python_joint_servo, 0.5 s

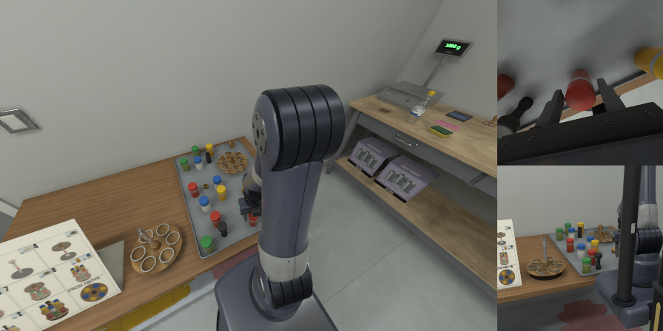R joints 12 20 128 0 32 0, 305 -51 65, 0 0 -100, -20 -98 0, 56. Torso joints 501. Base. Camera 13 117 708, 63 -31 -71, -45 -89 0
arm.servo_j([0.207, 0.347, 2.231, 0.000, 0.559, -0.001])
arm.gripper.move(0.056)
torso.move(0.501)
base.move(0.000, 0.000, 0.000)

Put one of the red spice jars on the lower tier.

arm.servo_j([0.206, 0.347, 2.231, -0.001, 0.562, 0.001])
arm.gripper.move(0.033)
